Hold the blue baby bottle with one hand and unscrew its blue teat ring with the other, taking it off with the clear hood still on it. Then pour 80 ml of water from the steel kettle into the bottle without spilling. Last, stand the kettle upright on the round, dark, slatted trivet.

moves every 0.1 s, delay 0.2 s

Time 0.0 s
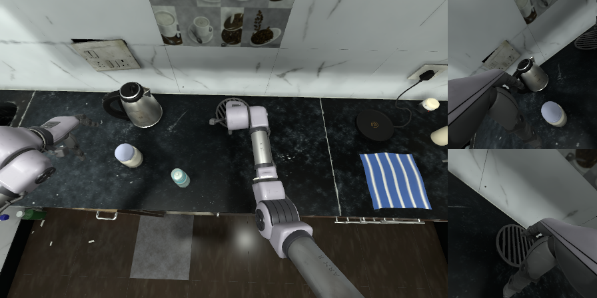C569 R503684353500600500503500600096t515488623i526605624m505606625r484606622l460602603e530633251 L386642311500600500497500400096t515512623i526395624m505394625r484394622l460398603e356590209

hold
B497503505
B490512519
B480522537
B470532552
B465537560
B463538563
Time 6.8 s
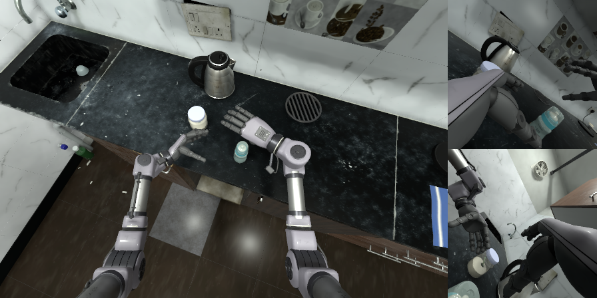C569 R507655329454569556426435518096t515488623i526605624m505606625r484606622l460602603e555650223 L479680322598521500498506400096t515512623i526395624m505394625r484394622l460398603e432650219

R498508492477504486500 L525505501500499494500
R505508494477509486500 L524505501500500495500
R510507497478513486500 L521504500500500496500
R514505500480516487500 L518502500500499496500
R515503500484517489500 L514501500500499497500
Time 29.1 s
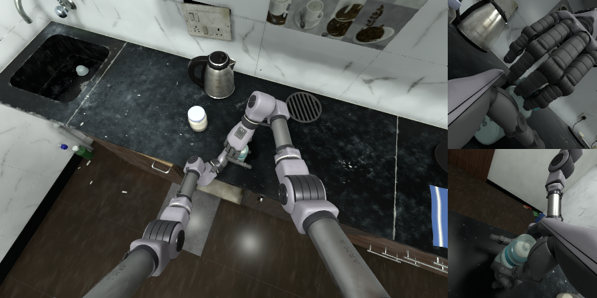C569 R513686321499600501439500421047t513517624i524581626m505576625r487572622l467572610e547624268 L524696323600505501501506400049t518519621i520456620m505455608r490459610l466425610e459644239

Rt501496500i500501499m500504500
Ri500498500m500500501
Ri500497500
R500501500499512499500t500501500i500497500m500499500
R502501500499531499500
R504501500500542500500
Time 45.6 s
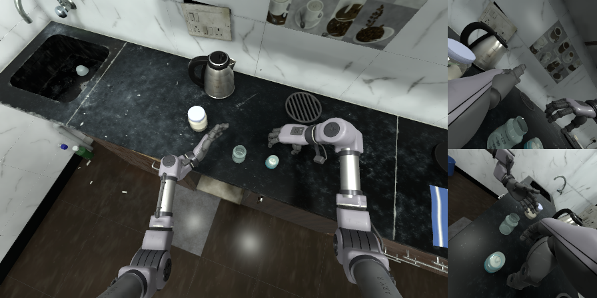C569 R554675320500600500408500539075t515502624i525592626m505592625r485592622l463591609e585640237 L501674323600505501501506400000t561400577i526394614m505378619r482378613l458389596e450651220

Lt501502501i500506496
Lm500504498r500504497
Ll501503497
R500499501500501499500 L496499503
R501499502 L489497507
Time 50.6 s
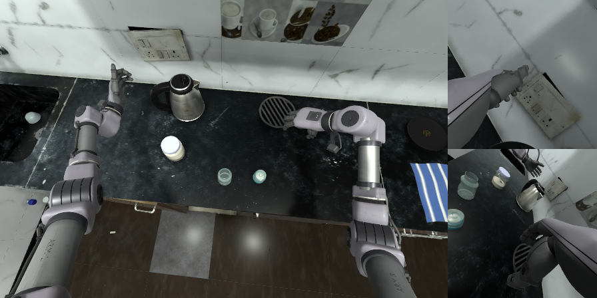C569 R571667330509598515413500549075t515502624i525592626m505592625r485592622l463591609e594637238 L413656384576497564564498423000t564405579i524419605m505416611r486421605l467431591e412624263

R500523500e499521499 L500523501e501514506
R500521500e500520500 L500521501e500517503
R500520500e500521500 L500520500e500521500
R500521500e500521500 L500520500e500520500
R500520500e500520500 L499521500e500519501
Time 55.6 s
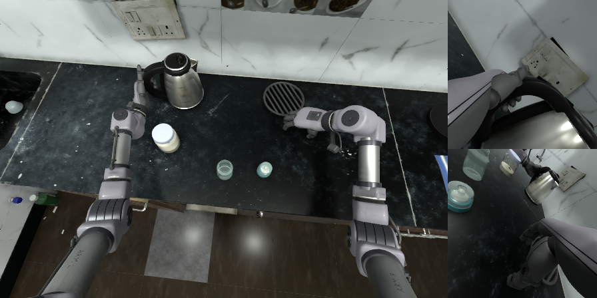C569 R570667327509598515413500549075t515502624i525592626m505592625r485592622l463591609e593638235 L437655379577497564564498423000t565405580i522449589m505449594r488452589l469439596e425640250

Li500504493m500504492r500504492l500501501
Li500504493m500504492r500503492
Li500503493m500503492r500503492
Li500503493m500503492r500502492
Li500503493m500502492r500502492
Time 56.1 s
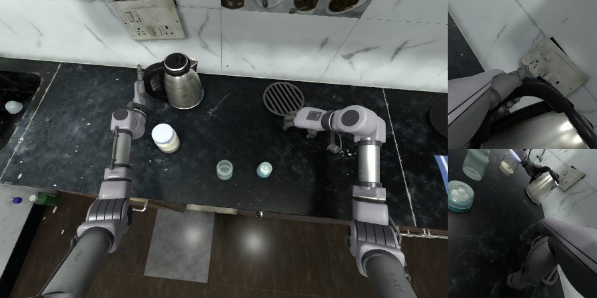C569 R570667327509598515413500549075t515502624i525592626m505592625r485592622l463591609e592638235 L437655379577497564564498423000t565405580i521456582m505457581r489458578l469440597e425640250

hold
Li500502492m500501492r500502492
Li500502492m500501492
Lm500501492r500501492
Li500502492m500500492r500501492
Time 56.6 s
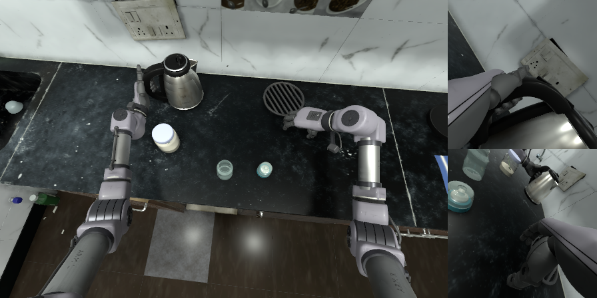C569 R570667327509598515413500549075t515502624i525592626m505592625r485592622l463591609e593638235 L437655379576496565565498424000t565405580i521460577m505460572r489461572l469440597e425640250

Lm500500492
Li500501492m500500492r500501492
hold
hold
hold
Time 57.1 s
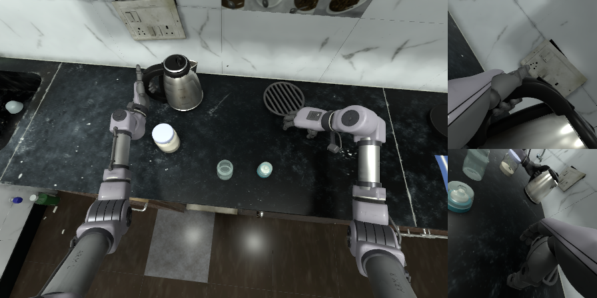C569 R570667327509598515413500549075t515502624i525592626m505592625r485592622l463591609e593638235 L437654379576495565565499424000t567406580i521463573m505463566r489463568l469440597e424640250

Li500499495m500496499r500500492l501505502
Lm500495501l502508496
Lm500495502r500500493l502509496
Lm500495501l502508495
Ll501508495
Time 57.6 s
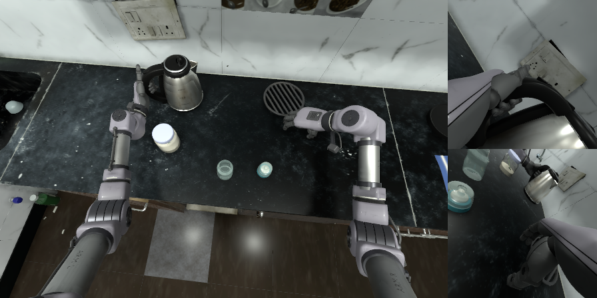C569 R570667327509598515413500549075t515502624i525592626m505592625r485592622l463591609e593638235 L437654379576495565565499424000t567406580i521463572m505463567r489464567l470446595e424640250

Ll501507494
Lm500496499l501507494
Lm500497498l501506494
hold
Lm500497497l501505493
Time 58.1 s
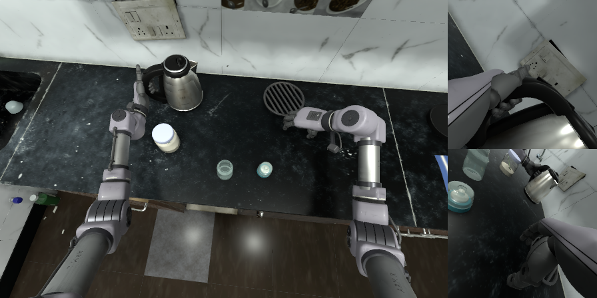C569 R570667327509598515413500549075t515502624i525592626m505592625r485592622l463591609e593638235 L437654378576495565565499424000t567406580i521463572m505463567r489464567l472457587e424640250

Ll501505493
Lm500497497l501505493
Ll501504493
L500504502m500497498l501504493
L500502502m500496499l501504493
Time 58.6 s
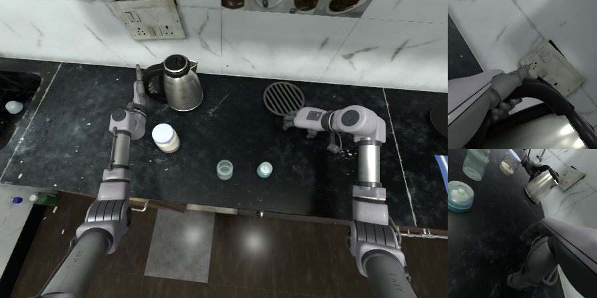C569 R570667327509598515413500549075t515502624i525592626m505592625r485592622l463591609e593638235 L437654379576495565565500424000t567406579i521463572m505464566r489465566l473462580e424640250

L500500502
L500497502
L499493502498501499500
L498489502498501497500
L498486502499501496500l500503493
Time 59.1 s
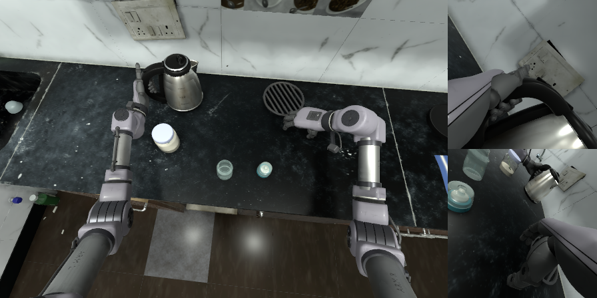C569 R570667327509598515413500549075t515502624i525592626m505592625r485592622l463591609e592638235 L437652378576495565565499424000t567406580i521464572m505464566r489465565l474464576e425641249

L499483503499500495500m500496500r500499496l500503493
L499478503499500495500m500495501r500499496l500502493
L499476503500500495500m500494502l500502493
L499475503t501500500m500494503r500499497l500502493
L500477503i500499494r500499497l500501493
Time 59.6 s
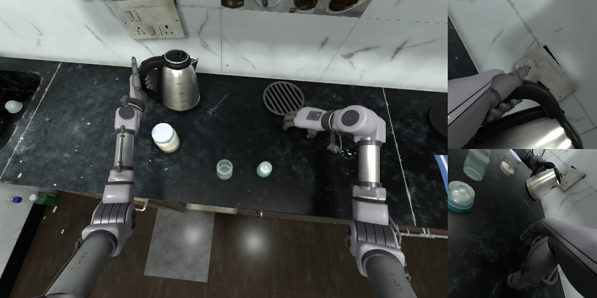C569 R570667327509598515413500549075t515502624i525592626m505592625r485592622l463591609e592638235 L437644378576492564564496424000t565405580i521464573m505464566r489466561l474466568e427642248

L500483502
L500488501
L500492501
Lm500499493r500498497l500500493
Lm500500493r500499496
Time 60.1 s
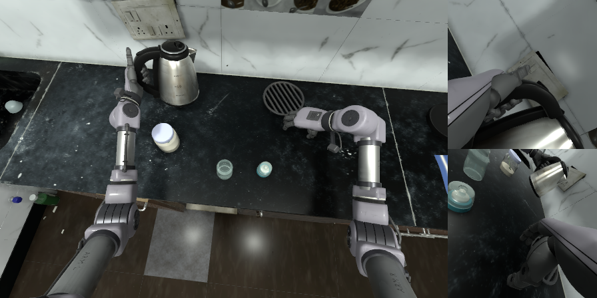C569 R570667327509598515413500549075t515502624i525592626m505592625r485592622l463591609e592638235 L437636379576491565564495424000t567406580i521464573m505462570r489467559l474467563e429642248

L499498502500500496500m500500492r500499495
Lm500499493
L499498502499500497500l500500496
Lm500497497
L500498502499500497500
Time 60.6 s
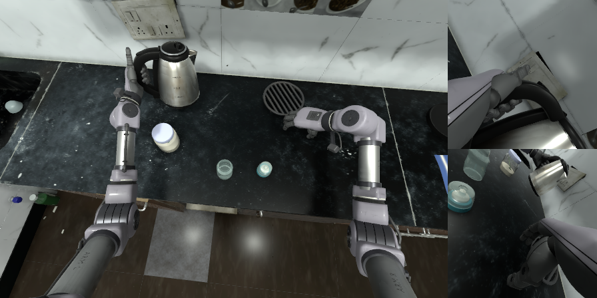C569 R570667327509598515413500549075t515502624i525592626m505592625r485592622l463591609e592638235 L437635379576489564564495424000t567406580i521465571m505465565r489468557l474468561e429642248

hold
L500497501499501497500
R499500501 L501496500499502497500
R499501500501499501500 L503495499500504498500
R498501500502499501500 L507492497502506498500
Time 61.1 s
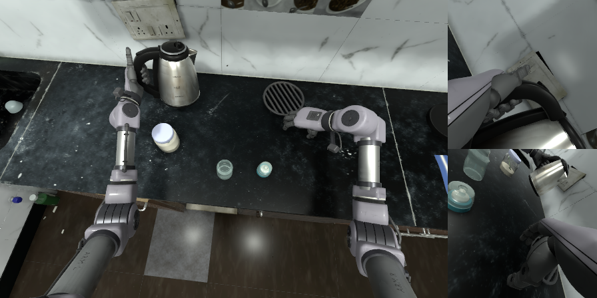C569 R570667327509598515413500549075t515502624i525592626m505592625r485592622l463591609e592638235 L437635379576489564564494423000t567406580i521465571m505465566r489468557l474468561e429642248

R498501500502498501500 L510489495503509499500
R498500500503498502500 L512487493503511499500
R497500500504498503500 L513486491503513499500
R497501499504497503500 L514485491503514499500
R497500500505497503500 L514485491503514500500
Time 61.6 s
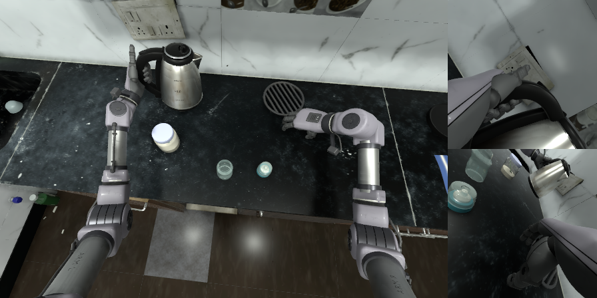C569 R569668327506598519411496546075t515502624i525592626m505592625r485592622l463591609e593639234 L443631375585487551552499414000t567406580i521465571m505465566r489468557l474468561e424641248

R496500500506497503500 L514485492503513500500
R496501499507497504500 L515485491504513499500
R497500498507497504500 L515485491504514499500
R497500498507497504500 L514487491503513500500
R496499499507497504500 L514489491503513500500
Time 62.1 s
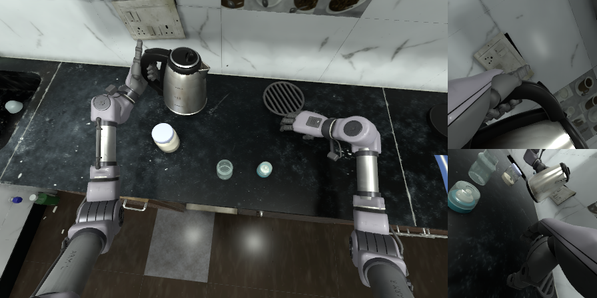C569 R566668326498595530410486540075t515502624i525592626m505592625r485592622l463591609e594640229 L451624368595486528529508405000t567405580i521465571m505465565r489468557l474468560e420638250

R496500498507498504500 L515491491503513500500
R495500498507498504500 L515492491503514500500
R494500498506498504500 L515493491503514500500
R493499498507498504500 L515494492503513500500
R492499497507498504500 L515495492502513500500
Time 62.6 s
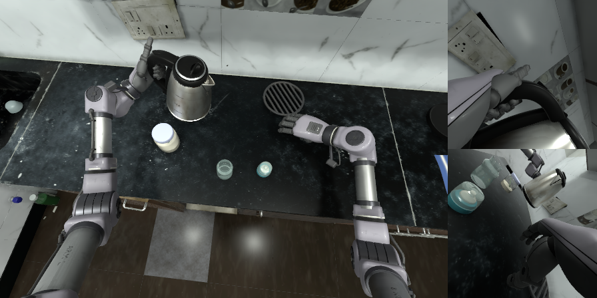C569 R564668325489590542409474533075t515502624i525592626m505592625r485592622l463591609e594642224 L460619361599487502505517402000t567405580i521465571m505465565r489468557l474468560e419635255

R492499497507498505500 L516495491502513500500
R491498497507498505500 L516494491503513500500
R490498497507498504500 L516493492503513500500
R490499497506499504500 L515494492502512501500
R490499496506499505500 L516494491503513501500
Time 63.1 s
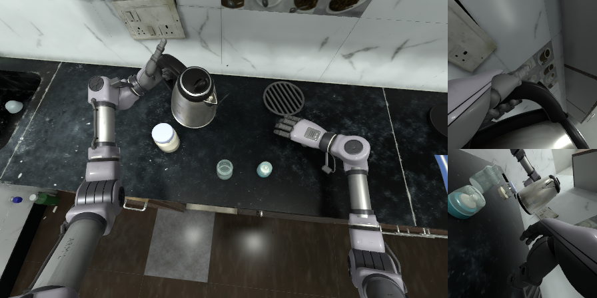C569 R559667323480583553411463525075t515502624i525592626m505592625r485592622l463591609e593645218 L468617355597490478481525405000t567405580i521465571m505465565r489468556l474468560e422630261

R490498495507499505500 L516494491503513501500
R490497496508500504500 L516493492503513501500
R490498497507500504500 L516494492503513502500
R488498497507500504500 L515495491504511502500
R488497497507501504500 L513496490505509502500
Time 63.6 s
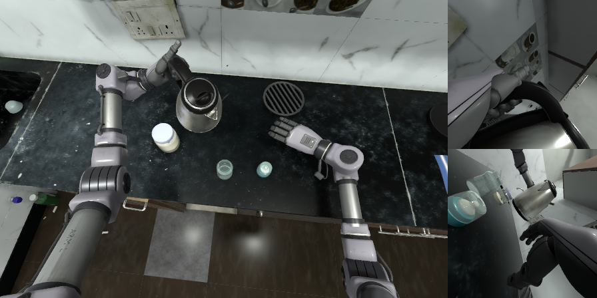C569 R553665321473573562414453519075t515502624i525592626m505592625r485592622l463591609e589648212 L477615349589495455458532415000t567405580i521465571m505465565r489468556l474468560e427624269

R487497497507501503500 L511498488507506504500
R486497497508501503500 L509499487509503505500
R485496497508502503500 L507501486510501505500
R485495497508502503500 L506501485510501505500
R485494498508502503500 L506501485511500505500
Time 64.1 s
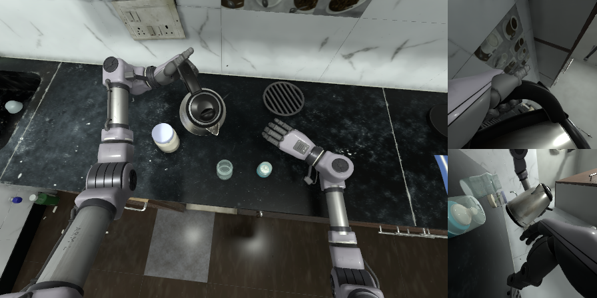C569 R546663320470562572418445513075t515502624i525592626m505592625r485592622l463591609e582651207 L483616341583509445446541426000t567405580i521465571m505465565r489468556l474469560e431622271

R486495498507502502500 L506501486512500505500
R487495497507503502500 L506501485512500505500
R489494498507503502500 L507501485511500505500
R491496498505503502500 L506501485511500505500
R494496499504502501500 L506501486512500505500
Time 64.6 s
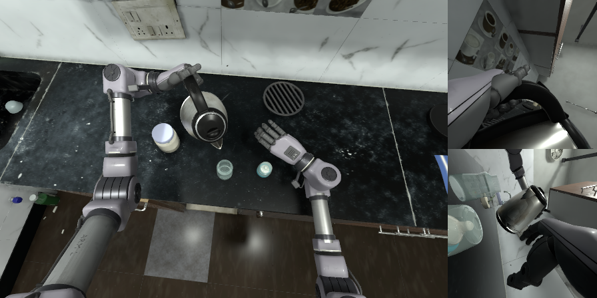C569 R539660318471550582421440509075t515502624i525592626m505592625r485592622l463591609e573654201 L486618332581529449442551437000t567405580i521465571m505465565r489468556l474469560e432630264

R495496499504502501500 L505501487511500505500
R496497499503502501500 L504501488509500505500
R496498500 L503500491507500505500
R498499501501501501500 L502499495505500504500
L501497499
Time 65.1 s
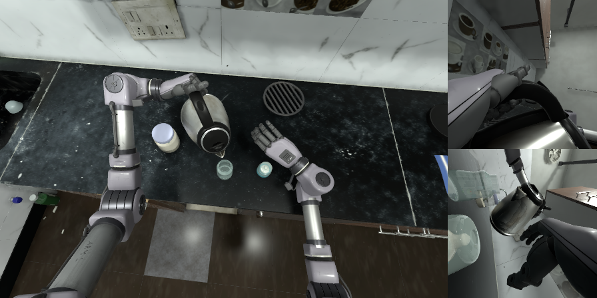C569 R536658317474544586422438508075t515502624i525592626m505592625r485592622l463591609e567655198 L489621325578545457437558448000t567405580i521465571m505465565r489468556l474469560e434636258

hold
L499498501501500502500
R499499501
hold
hold
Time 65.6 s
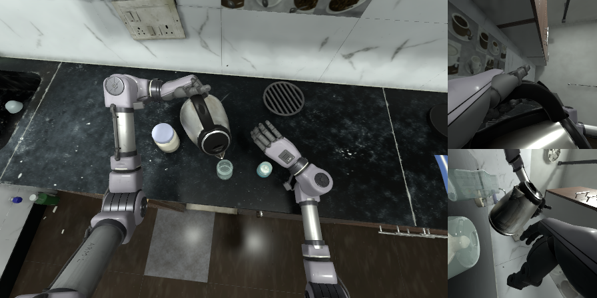C569 R535658317474543586423437508075t515502624i525592626m505592625r485592622l463591609e566655198 L490621324577549459436558449000t567405580i521465571m505465565r489468556l474469560e435637256

L500497501502500501500
L500498500502500502500
L501499498503500502500
L502499496504500502500
R500500500 L502499495505500502500
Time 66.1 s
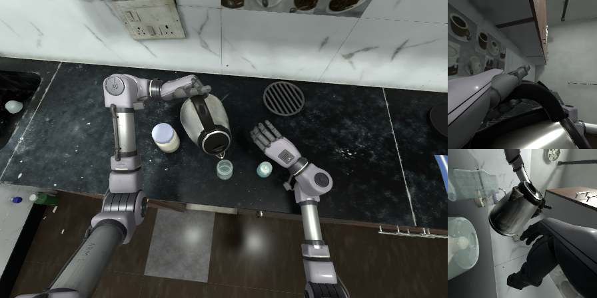C569 R535658317474543586423437508075t515502624i525592626m505592625r485592622l463591609e566655198 L490622324576551460435558450000t567405580i521465571m505465565r489468556l474469560e435637256

L502499495505500502500
L502500495505500502500
L502500494506500503500
L502498494506500503500
L502497495506500503500
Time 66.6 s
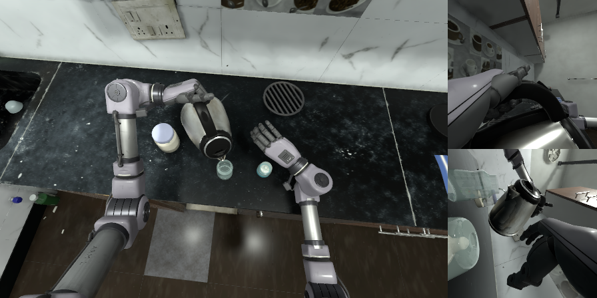C569 R535658317474543586423437508075t515502624i525592626m505592625r485592622l463591609e566655198 L492623320575555464434560455000t567405580i521465571m505465565r489468556l474469560e436640253

L502497495506500503500
L502496495505500503500m500495501
L501496496505500502500m500494502
L501496497505500502500m500494502
L501496498504500502500m500494502
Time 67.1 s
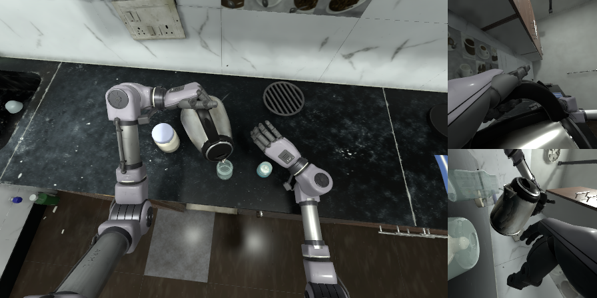C569 R535658317474543586423437508075t515502624i525592626m505592625r485592622l463591609e566655198 L493623317573561469432562460000t567405580i521465571m505464566r489468556l474469560e438642251

L500496499503500502500
hold
hold
hold
hold
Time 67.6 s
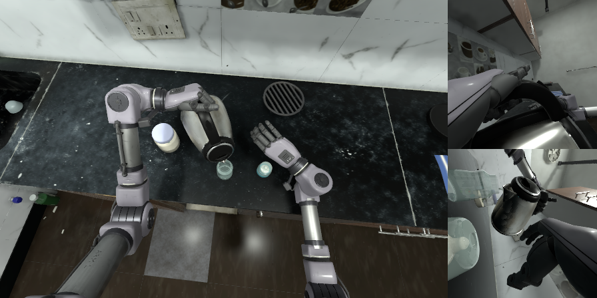C569 R535658317474543586423437508075t515502624i525592626m505592625r485592622l463591609e566655198 L493623316572563472431563463000t567405580i521465571m505462570r489468557l474469560e439642249

hold
hold
hold
hold
hold
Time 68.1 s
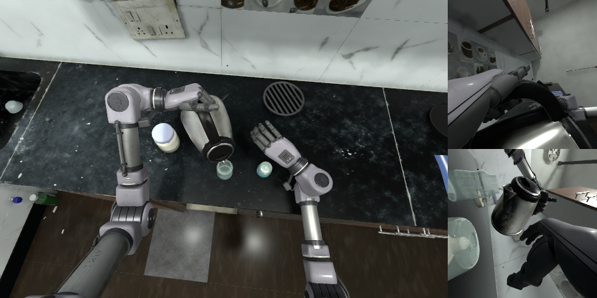C569 R535658317474543586423437508075t515502624i525592626m505592625r485592622l463591609e566655198 L493623316572563472431563463000t567405580i521465571m505462570r489468557l474469560e439642249

hold
hold
hold
hold
hold
